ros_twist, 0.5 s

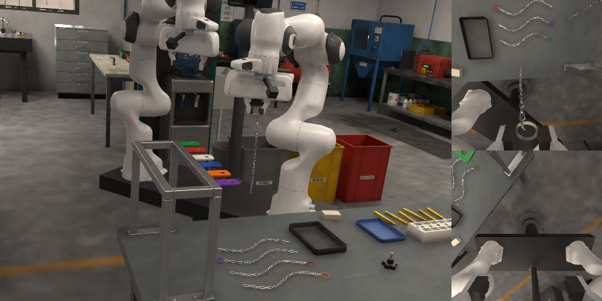R 405 67 472, 0 0 -100, 0 -100 0, 80. L 442 333 377, 7 -1 -100, 71 -70 6, 23. Camera 1718 864 667, -86 -42 -29, -46 88 9

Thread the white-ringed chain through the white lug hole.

right_twist: {linear: {x: 0.000, y: 0.000, z: 0.000}, angular: {x: 0.00, y: 0.00, z: 0.00}}
right_gripper: {position: 0.080}
left_twist: {linear: {x: 0.063, y: -0.013, z: 0.213}, angular: {x: -0.03, y: -0.24, z: 0.00}}
left_gripper: {position: 0.000}
